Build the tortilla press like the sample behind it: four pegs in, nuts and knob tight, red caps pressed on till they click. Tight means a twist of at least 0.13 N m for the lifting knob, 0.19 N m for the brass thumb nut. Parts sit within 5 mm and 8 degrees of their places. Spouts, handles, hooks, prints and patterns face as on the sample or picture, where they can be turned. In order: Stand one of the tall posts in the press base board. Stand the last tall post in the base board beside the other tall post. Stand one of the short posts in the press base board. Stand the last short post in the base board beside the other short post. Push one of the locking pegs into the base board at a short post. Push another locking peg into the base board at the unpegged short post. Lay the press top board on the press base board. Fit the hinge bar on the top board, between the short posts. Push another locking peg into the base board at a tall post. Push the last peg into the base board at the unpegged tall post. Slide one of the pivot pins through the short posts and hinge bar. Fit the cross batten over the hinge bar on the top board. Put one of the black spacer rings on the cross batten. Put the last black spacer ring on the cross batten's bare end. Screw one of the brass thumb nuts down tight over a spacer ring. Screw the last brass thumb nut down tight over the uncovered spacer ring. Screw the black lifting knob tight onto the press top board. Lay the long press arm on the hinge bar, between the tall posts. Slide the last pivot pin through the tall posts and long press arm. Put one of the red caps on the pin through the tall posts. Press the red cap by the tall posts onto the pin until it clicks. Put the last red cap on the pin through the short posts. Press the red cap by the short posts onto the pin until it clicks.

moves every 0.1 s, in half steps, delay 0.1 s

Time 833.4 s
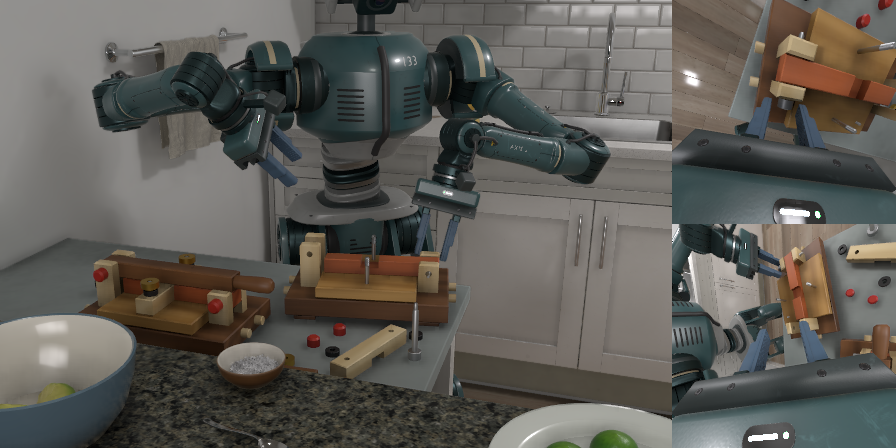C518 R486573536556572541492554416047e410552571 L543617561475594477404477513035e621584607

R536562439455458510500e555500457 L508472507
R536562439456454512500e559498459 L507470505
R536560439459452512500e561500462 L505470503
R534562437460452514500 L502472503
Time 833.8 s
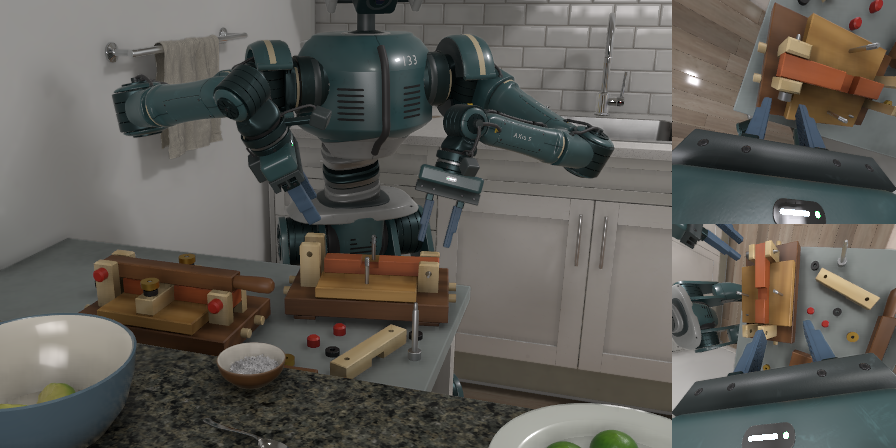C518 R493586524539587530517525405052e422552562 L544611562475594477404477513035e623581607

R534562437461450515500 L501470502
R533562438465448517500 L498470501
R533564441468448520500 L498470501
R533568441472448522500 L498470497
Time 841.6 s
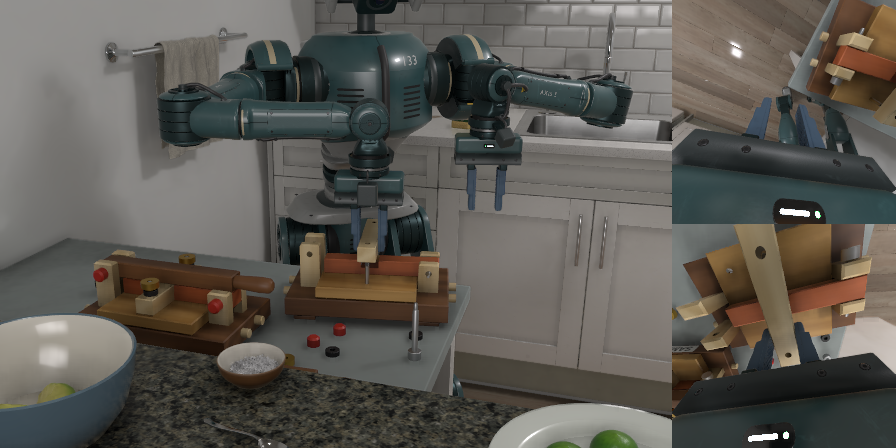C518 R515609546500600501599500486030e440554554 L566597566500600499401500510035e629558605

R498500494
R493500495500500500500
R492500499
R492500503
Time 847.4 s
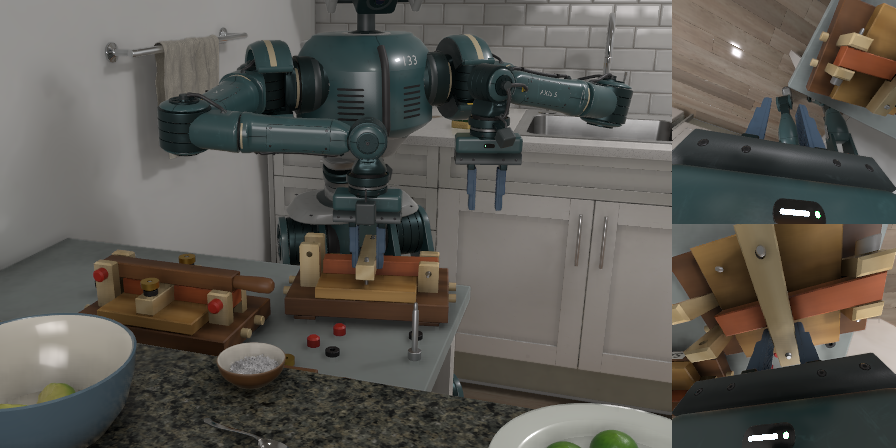C518 R514617545501600501599499487030e439558554 L566597566500600499401500510035e629558605

hold
R499506498
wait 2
R499504498
R499502498
R496502498
R493502501
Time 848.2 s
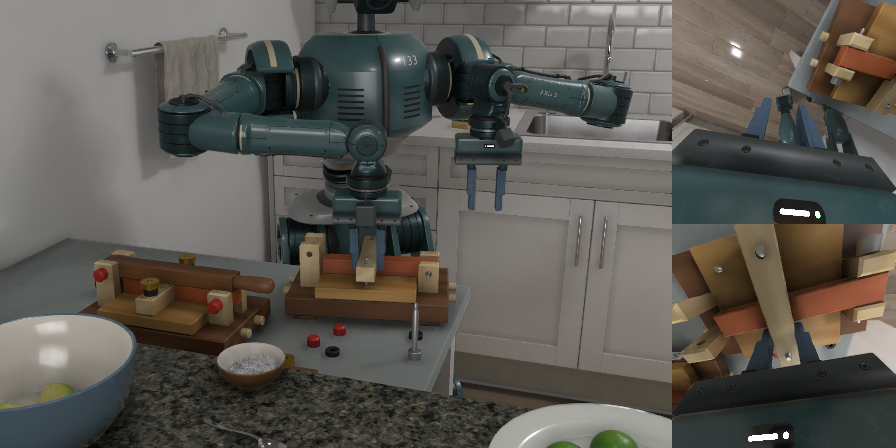C518 R514617545501600502599499487030e439558554 L567597566500600499401500510035e629558605

R494502502
R497502505
R502502506
R505502503
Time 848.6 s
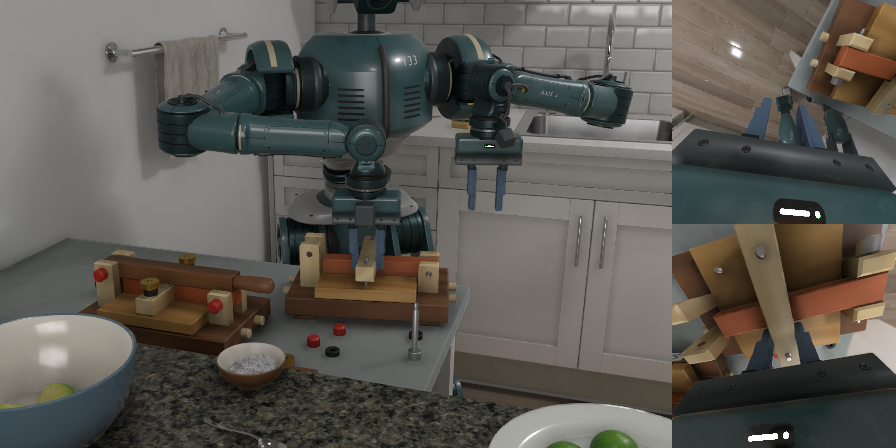C518 R514617546501600501599499487030e439558554 L566597566500600499401500510035e629558605

R506502498
R508502494
R503504490
R497504490
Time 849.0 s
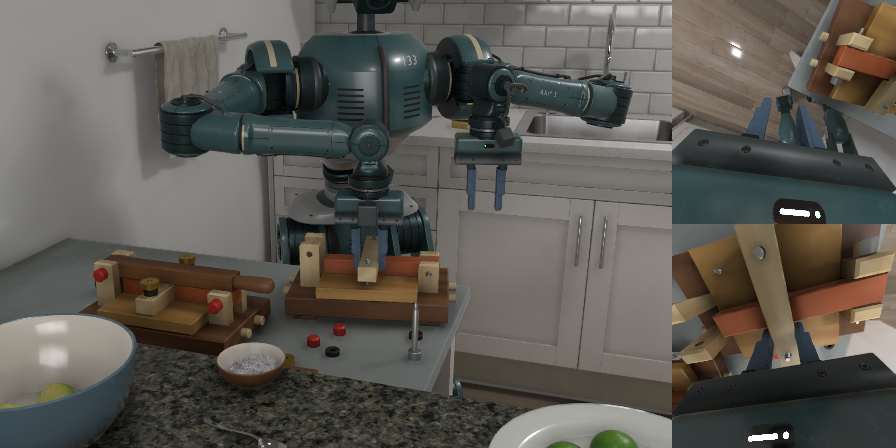C518 R515617545500600502599500488030e440558554 L566597566500600499401500510035e629558605

R492504493500500500500
R488504497
R490504503
R492504506
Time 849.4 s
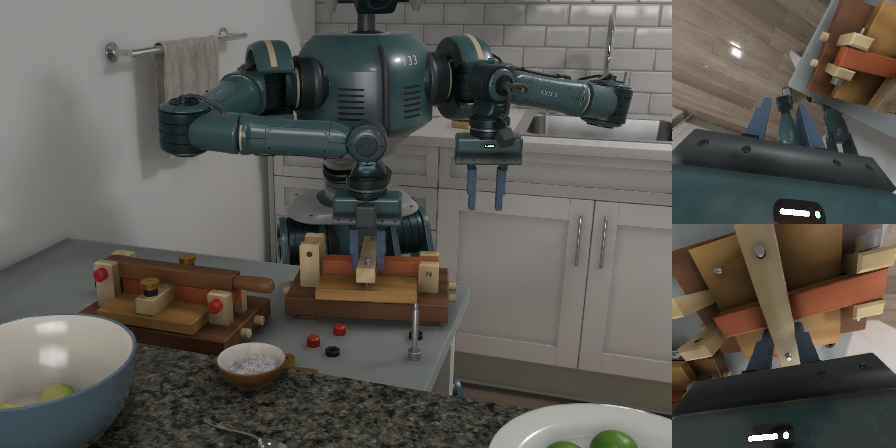C518 R514617544501600502599499488030e439558554 L567597566500600499401500510035e629558605

R495504507
R500506503
R501508502
hold
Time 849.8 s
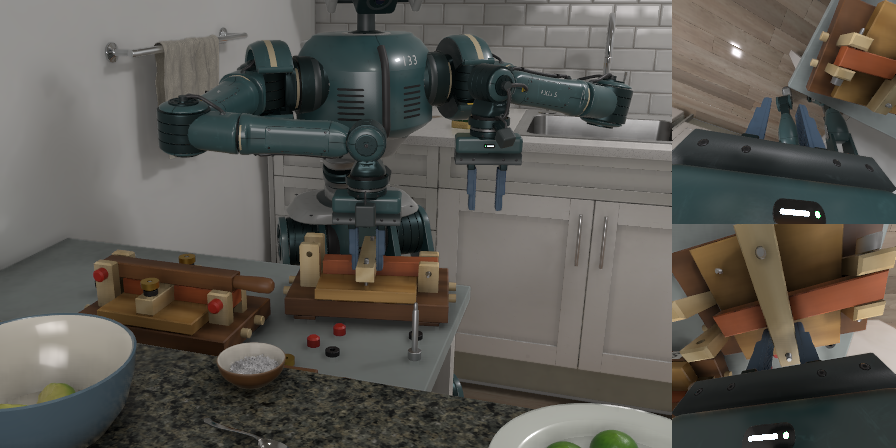C518 R514617545501600501599499488030e439558554 L566597566500600499401500510035e629558605

R500510503
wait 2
R498502501
R500496500
R500494500
R500492500
R500494500
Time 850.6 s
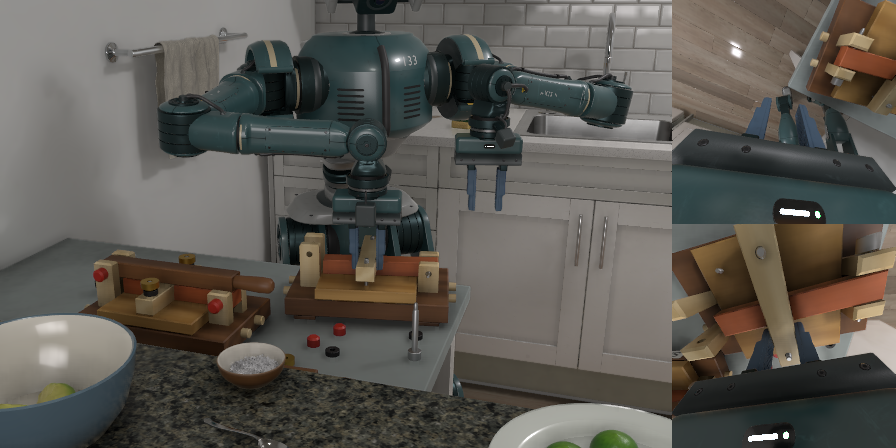C518 R514616545501600502599500488030e439558554 L566597566500600499401500510035e629558605

hold
hold
hold
R500504500500498500500
R502508499497498500500
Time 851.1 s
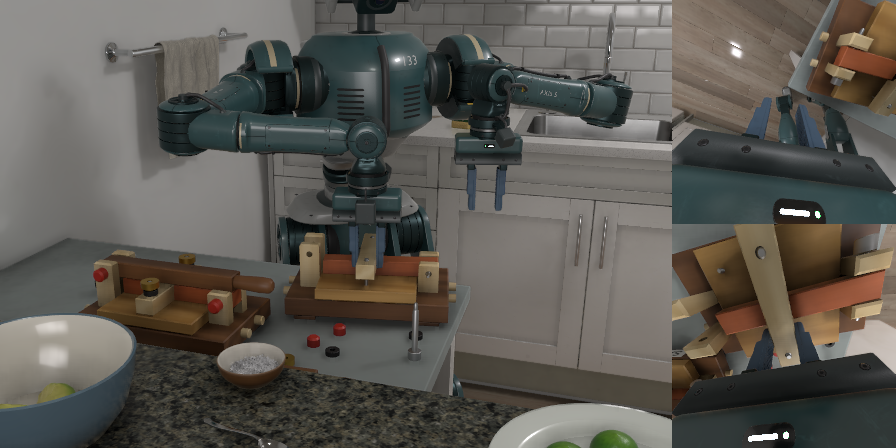C518 R514616545501600502599499488030e439558554 L566597566500600499401500510035e629558605

R502508499497498500500
R502506499
R502504499499498498500
hold
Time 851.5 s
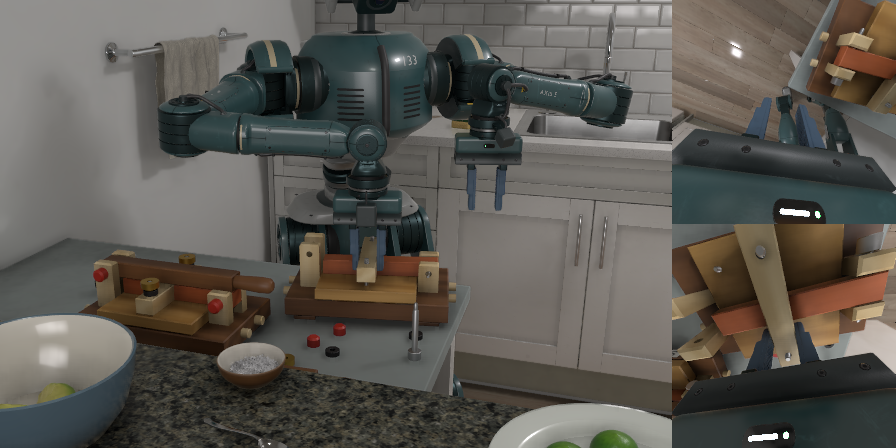C518 R515617544501600500599499489030e439558554 L566597566500600499401500510035e629558605

hold
R499508498
R499512498
R499518498
R499522498
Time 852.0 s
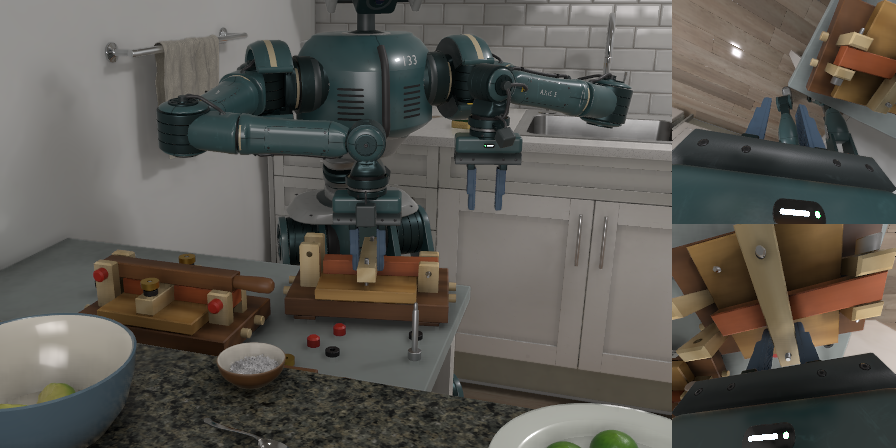C518 R515617544502600500599498489030e439558554 L566597566500600499401500510035e629558605

R499526498e504504499
R499528498498498504514e506502498
hold
hold
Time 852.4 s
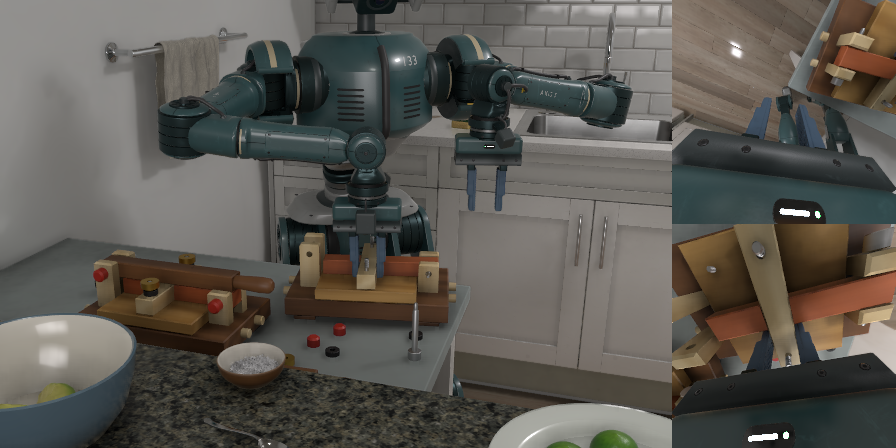C518 R515620544501600501599499490035e440559554 L567598566500600499401500510035e629558605

hold
hold
hold
R500476500
R499450498
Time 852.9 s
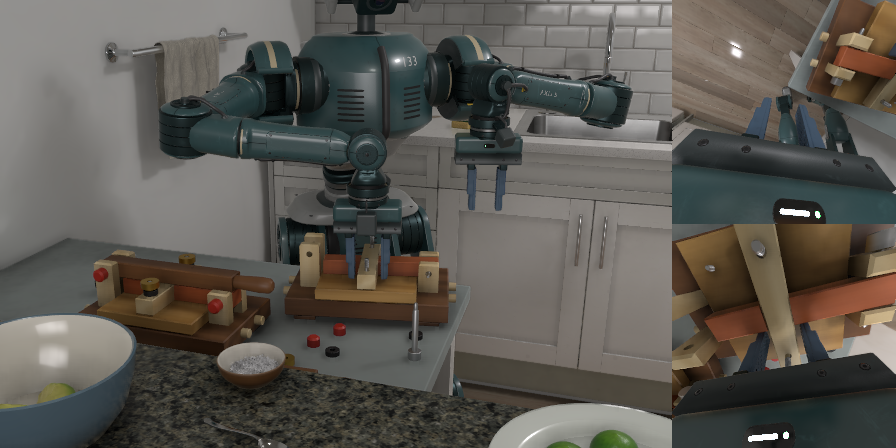C518 R515620544501600500599499490044e440559554 L566597566500600499401500510035e629558605

R497428490
R490424475500498500500
R477452442500494500500
R466494412498490501500
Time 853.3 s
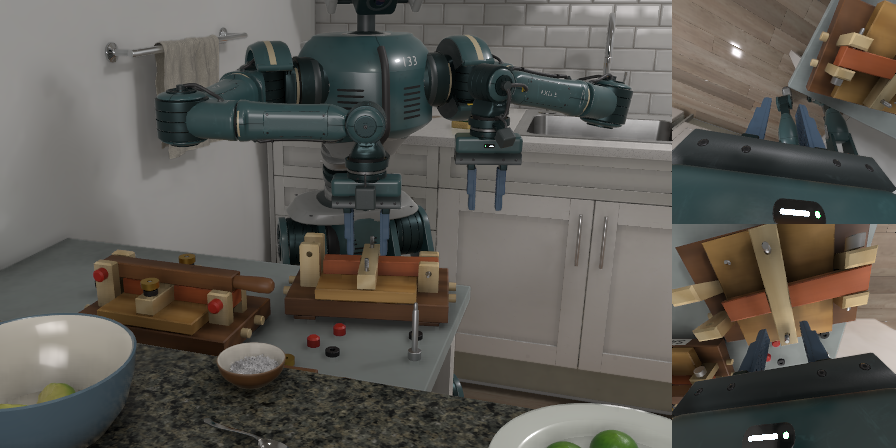C518 R514607542501600500600499491044e439553554 L566597566500600499401500510035e629558605

R461524399498488501500
R461540399500488500500
R463550404500488500500
R466558412498488501500
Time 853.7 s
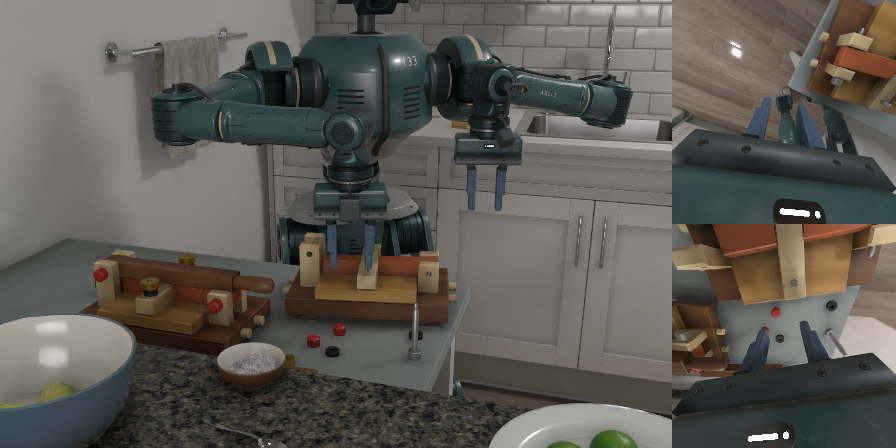C518 R505611520501600500600499499044e438555555 L566597566500600499401500510035e629558605

R473562430498490501500
R482562451498492501500
R490548475
R497532490
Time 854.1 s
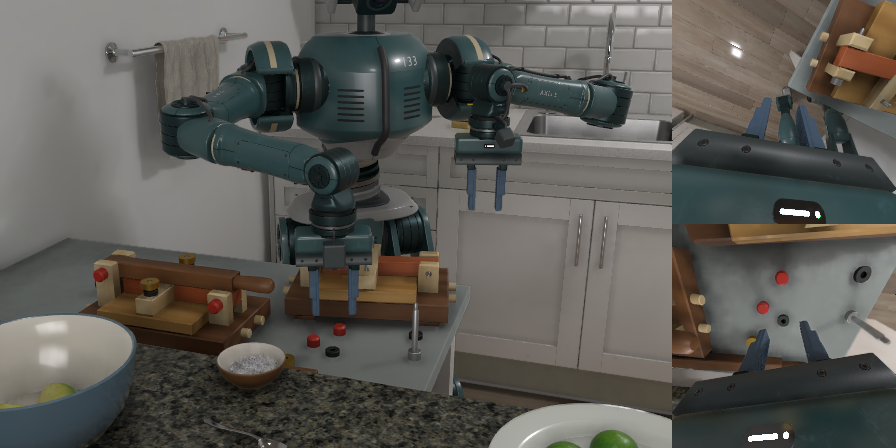C518 R500622507500600500600500506044e441560554 L566597566500600499401500510035e629558605

R500516497
R502508499
hold
R500500500
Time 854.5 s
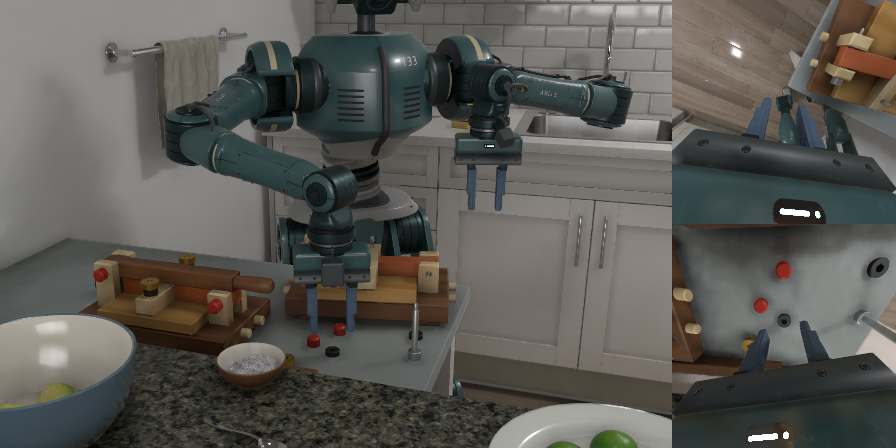C518 R500626506500600500600500506044e442562554 L566597566500600499401500510035e629558605

hold
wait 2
R500512500
R500526500
R500538500
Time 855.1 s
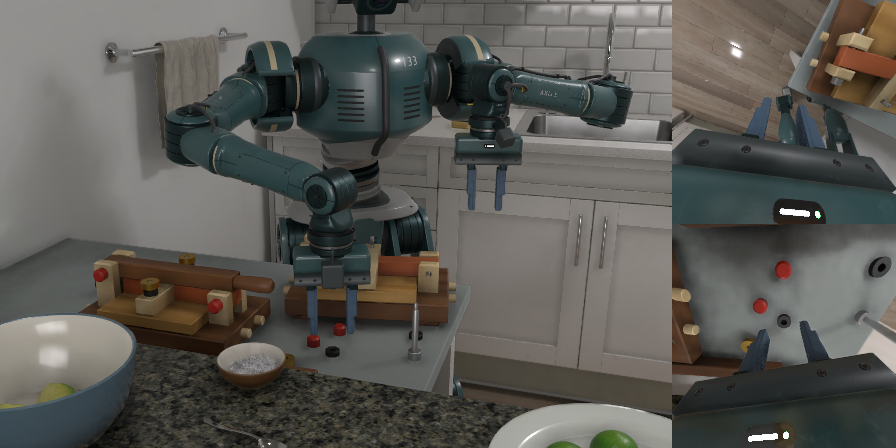C518 R500628506500600500600500506044e442562554 L566597566500600499401500510035e629558605

R500538500
R498528501
R498516501
R500508500
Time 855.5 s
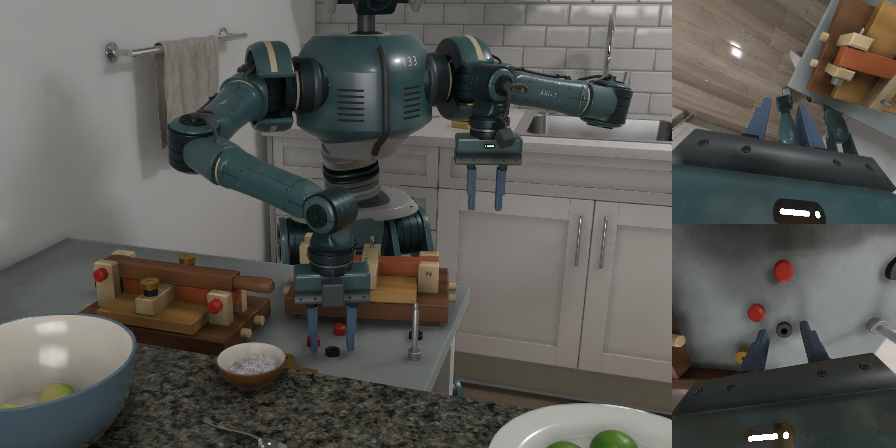C518 R500634506500600500600500506044e443565554 L566597566500600499401500510035e629558605

R500506500
R500504500
hold
R499502498500500500460
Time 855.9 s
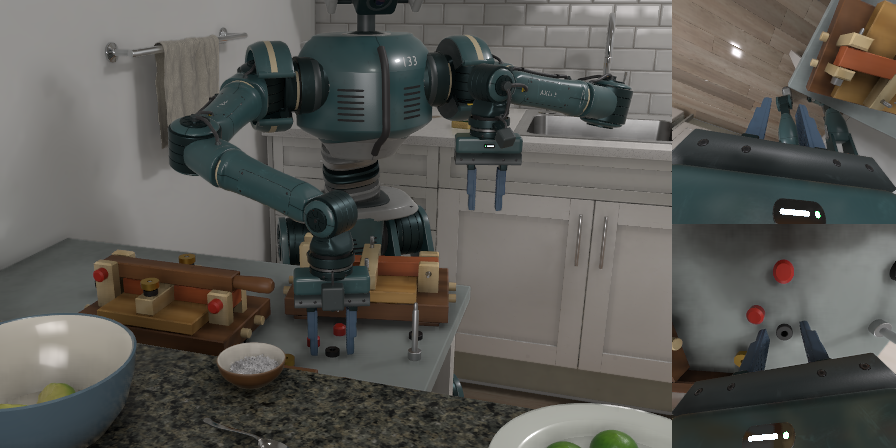C518 R500636506500600500600500506044e443566554 L566597566500600499401500510035e629558605

R500502500500500500460
R500500500500500500460
R500498500500500500467
hold
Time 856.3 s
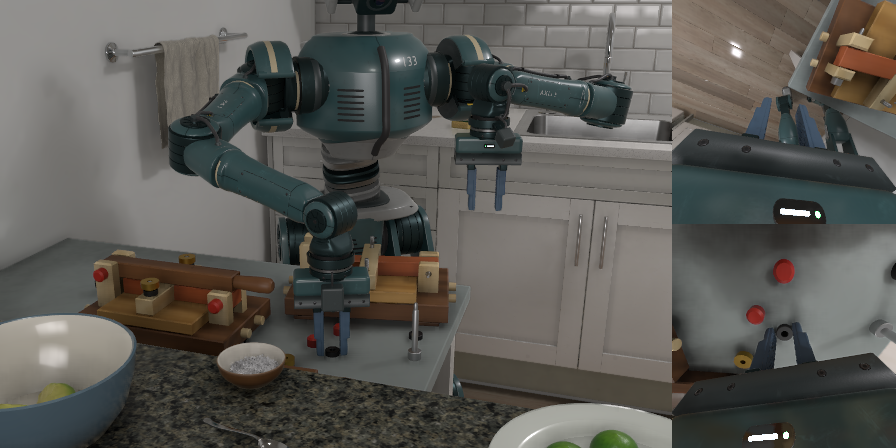C518 R499636506500600500600500506021e443566554 L566597566500600499401500510035e629558605

R500500500
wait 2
R500476500
R501450502
R503422508500494500500
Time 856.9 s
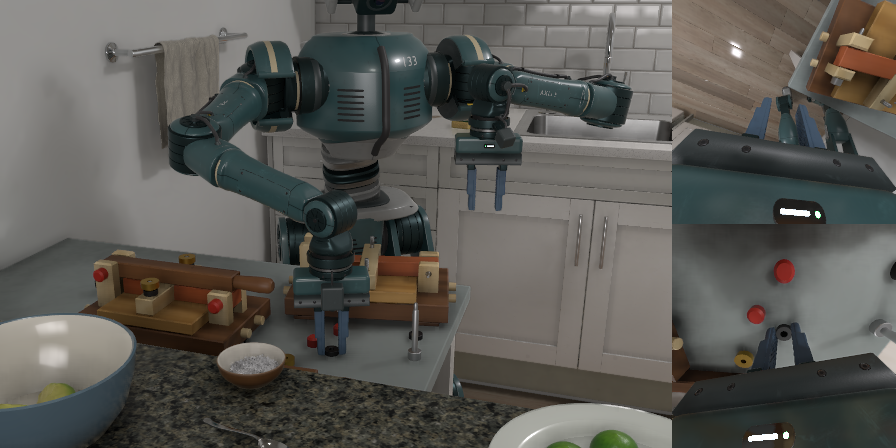C518 R499634506500600500600500506021e443565554 L566597566500600499401500510035e629558605

R506412521500486500500
R512410534500476500500e483454501
R514422547501470502500
R518436562503466500500
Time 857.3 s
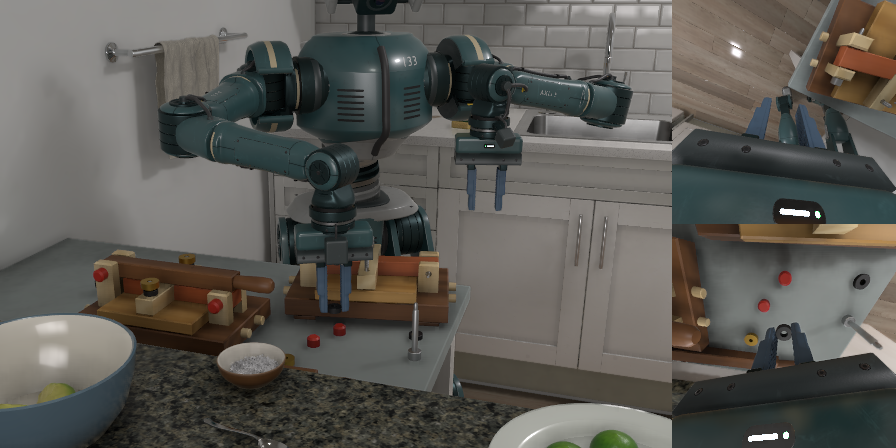C518 R501617510500600499599500516021e439557554 L566597566500600499401500510035e629558605

R520448571502464499500
R522460577500464500500
R526468581501464502500
R526476584503466500500
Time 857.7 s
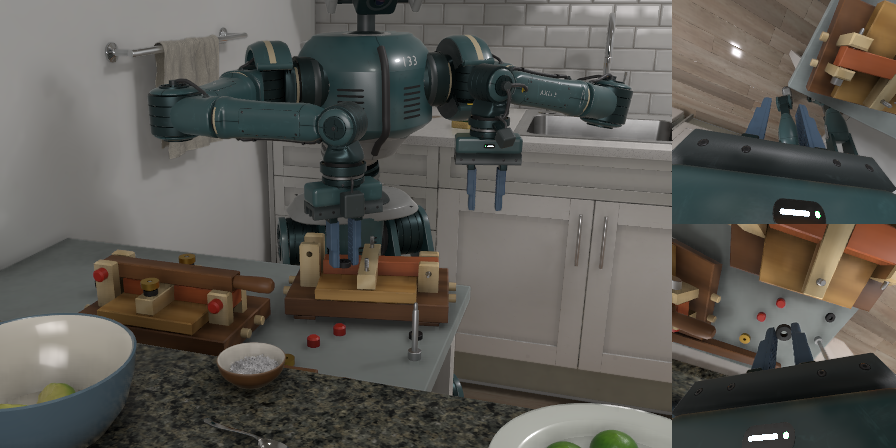C518 R506604526500600499590500543021e436551555 L566597566500600499401500510035e629558605

R524482585502466499500
R524486585502464499500
R527488586500464500500
R529494589501466502500
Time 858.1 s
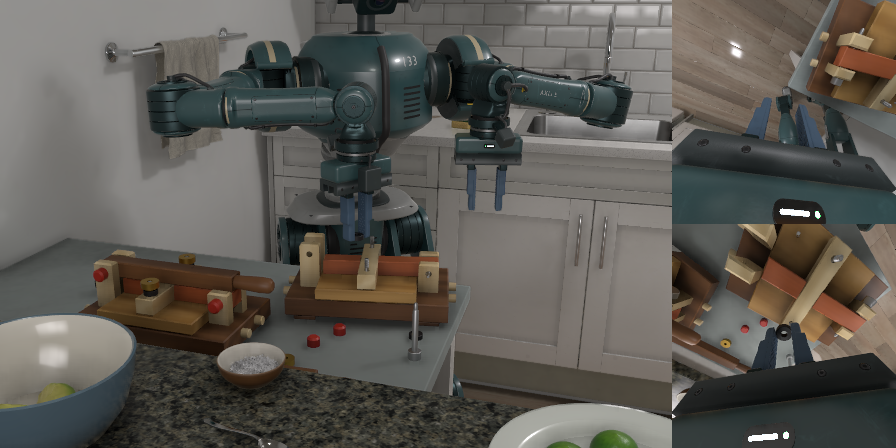C518 R510601542500600500578500562021e436550555 L566597566500600499401500510035e629558605

R528502590501468502500e528494490
R523516581502478499500e525498493
R519526566502488499500e522508493
R512528541502494499500
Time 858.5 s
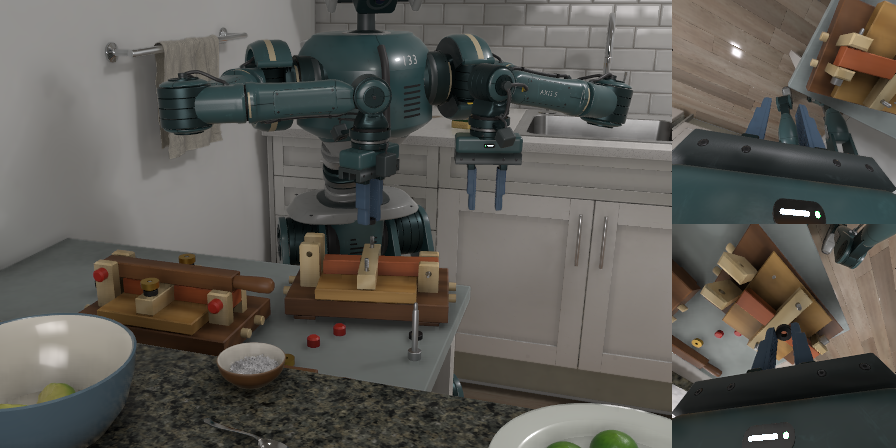C518 R516601560500600499563501578021e441549553 L567597566500600499401500510035e629558605

R506524518
R501518504
hold
R500502500
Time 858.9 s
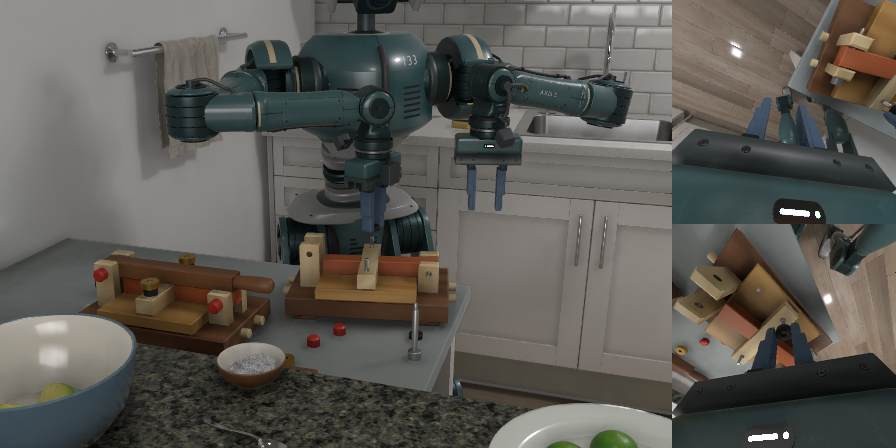C518 R518607566500600500560500580021e443552553 L566597566500600499401500510035e629558605

hold
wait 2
R498502501
R497504500500500503500
R497508500
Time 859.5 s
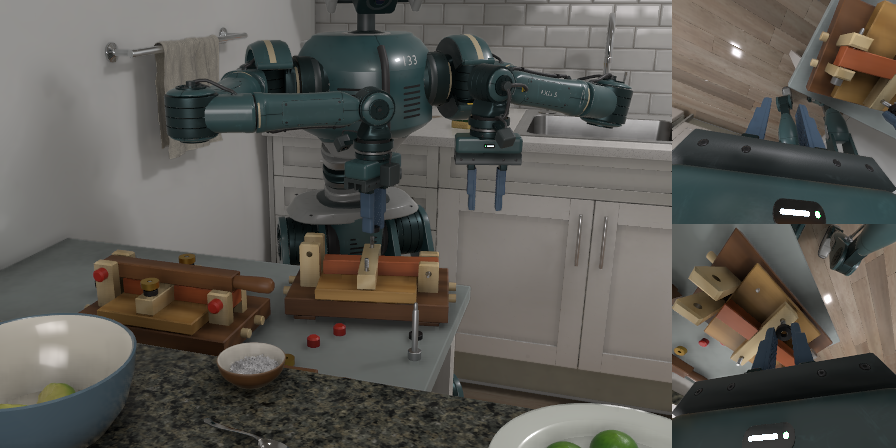C518 R518607566500600500561500580021e443552553 L566597566500600499401500510035e629558605

R497510500
R498512501
R498514501
R500512500
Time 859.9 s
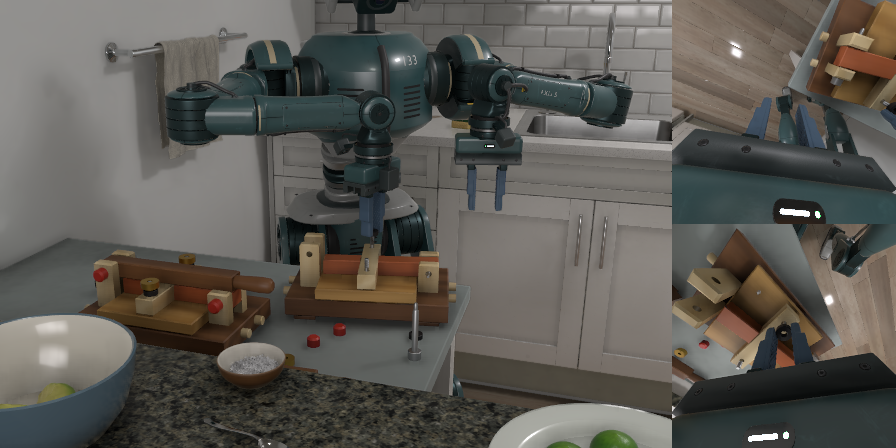C518 R517609566499600500561501580021e443553553 L566597566500600499401500510035e629558605

R500508500
R500506500
hold
hold
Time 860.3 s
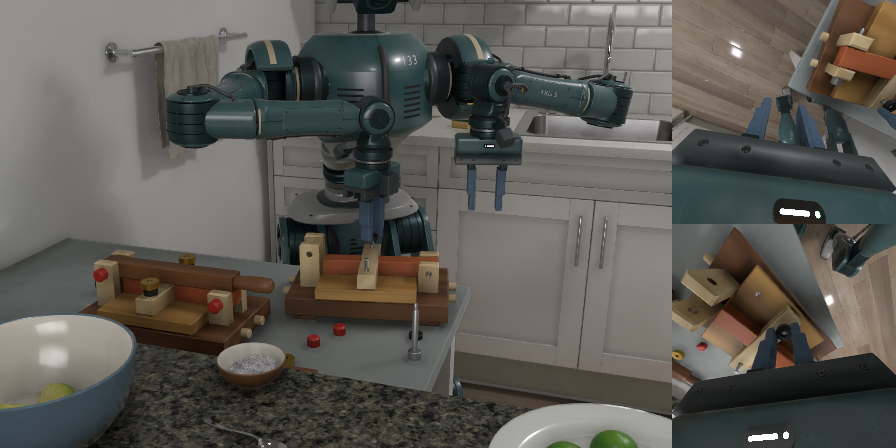C518 R517611566499600500561501580021e443554553 L566597566500600499401500510035e629558605

hold
R500506500
R500512500
R500514500
R500514500
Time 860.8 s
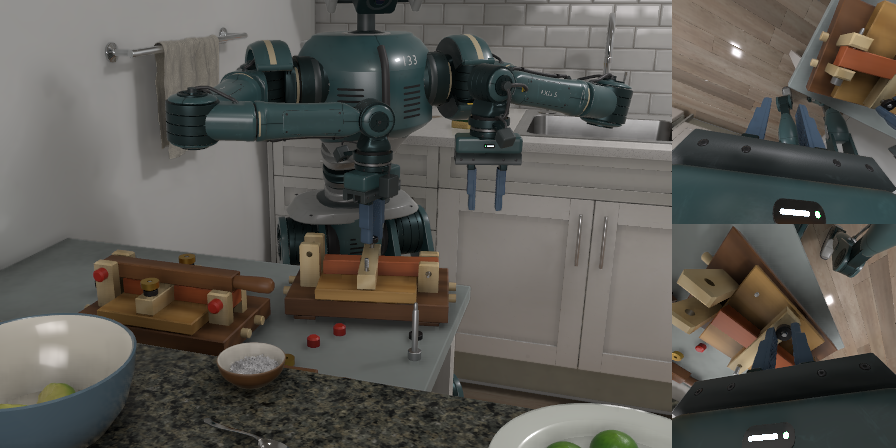C518 R517612566499600500561501580021e443555553 L566597566500600499401500510035e629558605

R500512500
R500508500499500498514
R500504500
R500502500
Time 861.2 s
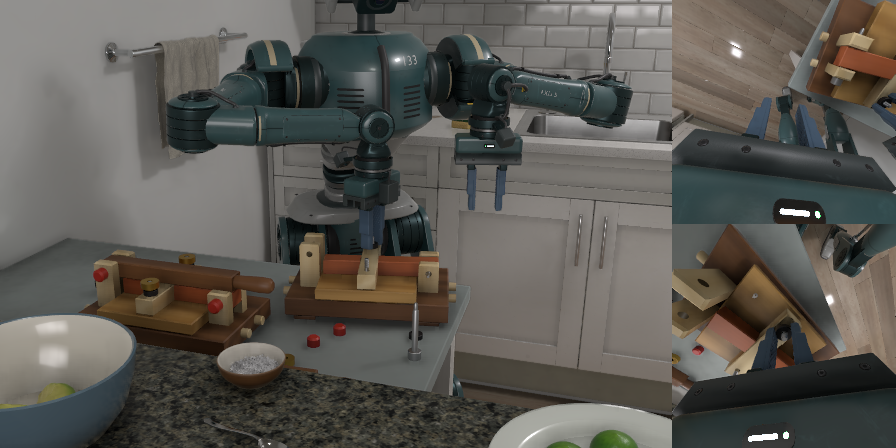C518 R517615566500600499561501580023e443556553 L566597566500600499401500510035e629558605

hold
hold
hold
R500474500
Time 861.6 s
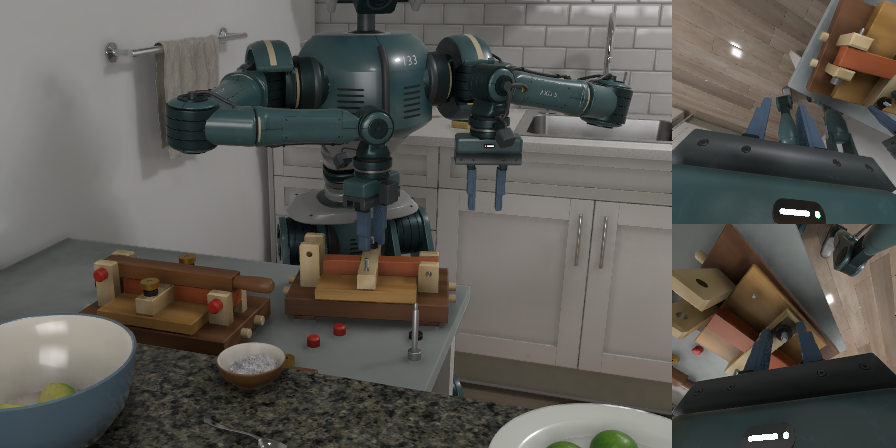C518 R517615566500600499561501580035e443556553 L566597566500600499401500510035e629558605

R502448493500502500509
R513442462500512500500
R526454426500526500500
R533478400501542502500
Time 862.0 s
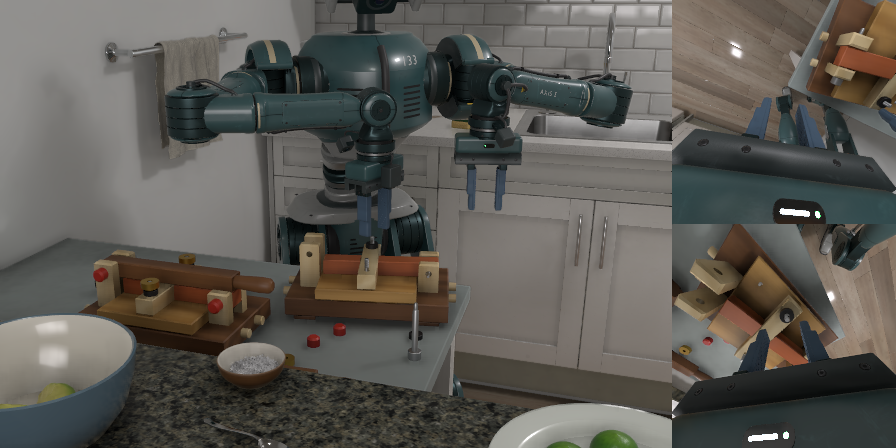C518 R519605561500600499565501576044e443553553 L566597566500600499401500510035e629558605

R537500389501554502500
R538520386500560500500
R537532389499562498500
R534550394499562498500
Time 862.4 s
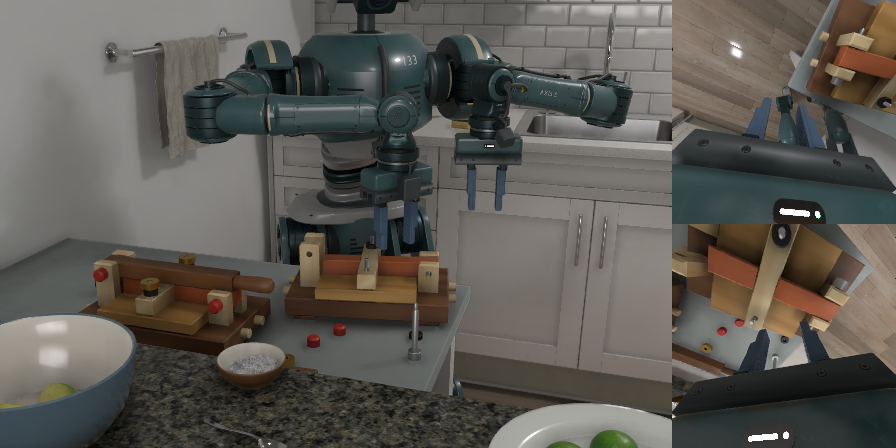C518 R526606538500600501589500545044e451552551 L566597566500600499401500510035e629558605

R531566407498558501500
R522578431498544501500
R515576458497530500500
R507560479
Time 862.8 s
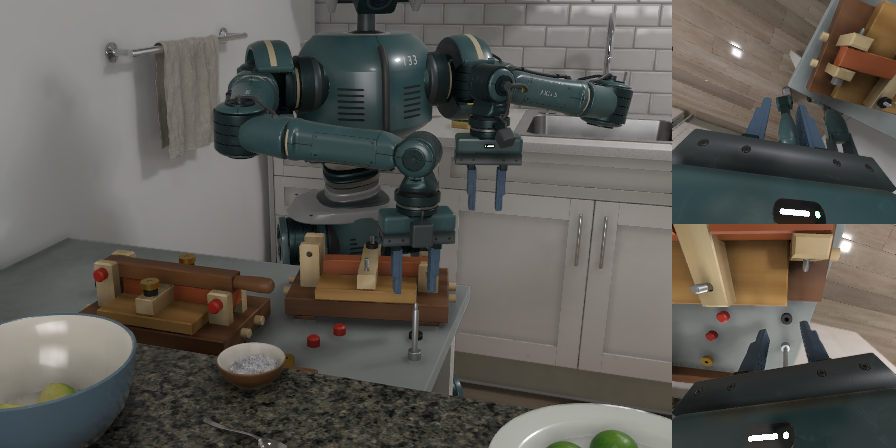C518 R532619521500600501599500510044e462558550 L567597566500600499401500510035e629558605

R502540493499504498500
R500520497
R500510500
hold
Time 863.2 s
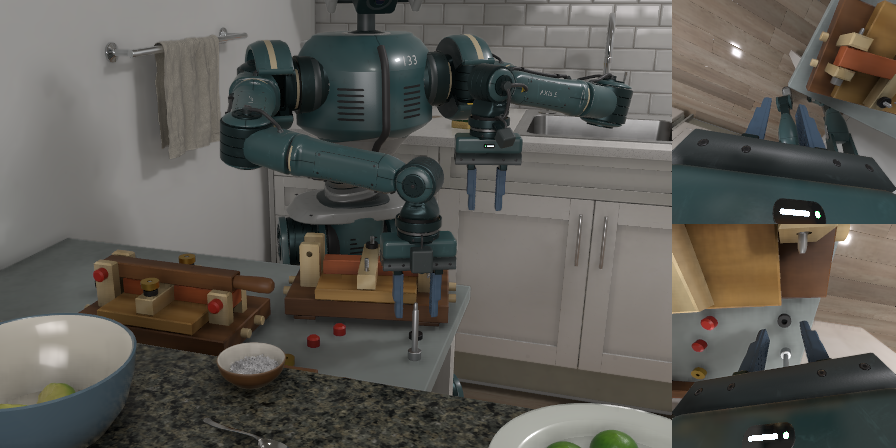C518 R533626519500600501600500506044e465563551 L566597566500600499401500510035e629558605

hold
hold
R500510500
R500522500498500501500
R500534500
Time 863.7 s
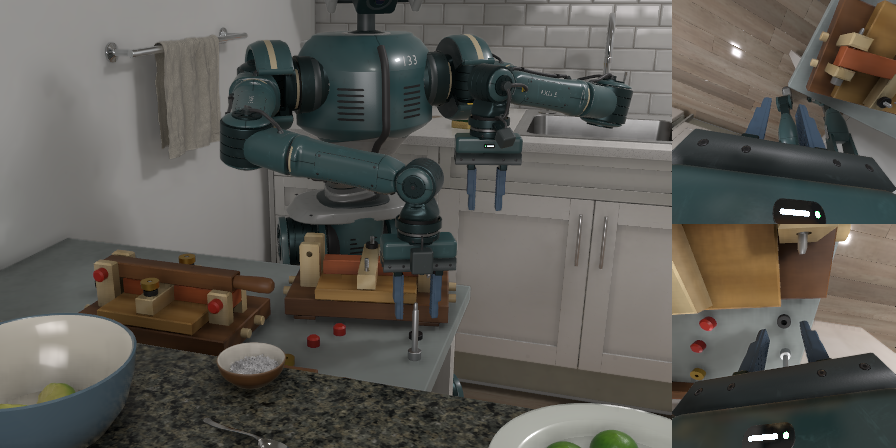C518 R533628519500600500600500506044e465564551 L566597566500600499401500510035e629558605

R500538500
R500530500
R500516500
R500508500
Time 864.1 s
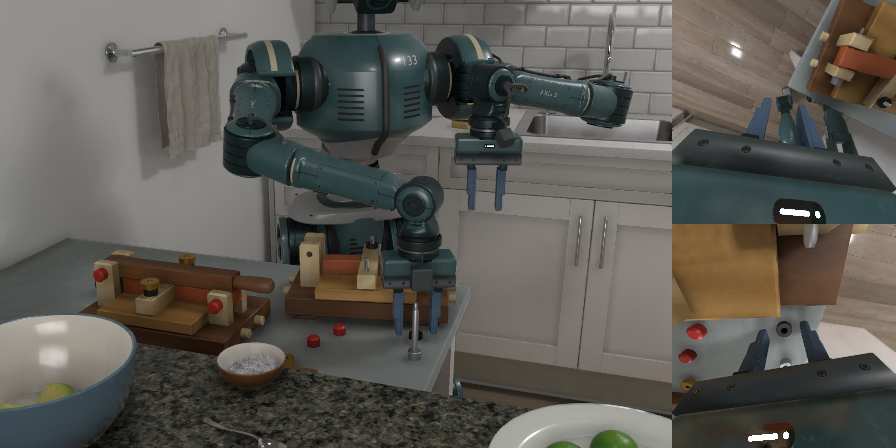C518 R533634519500600500600500506044e466566552 L566597566500600499401500510035e629558605

hold
R500504500
R500502500500500500460
R500502500500500500460
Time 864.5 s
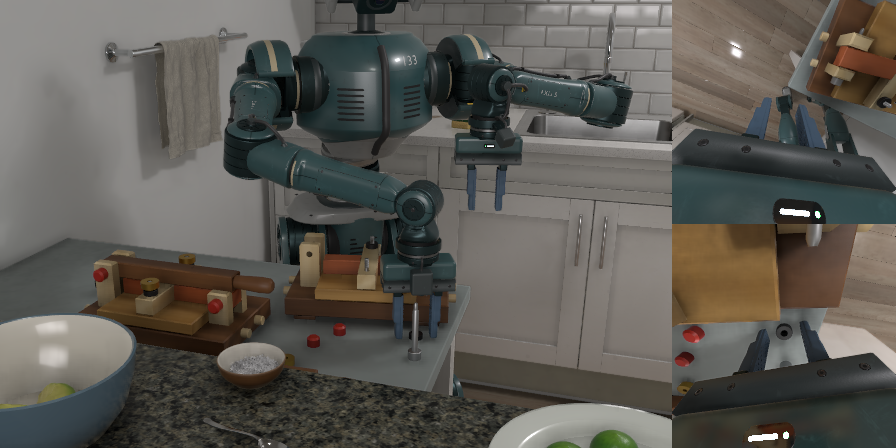C518 R533636519500600500600500506044e466567552 L566597566500600499401500510035e629558605

R500500500500500500460
R500500500500500500467
hold
hold
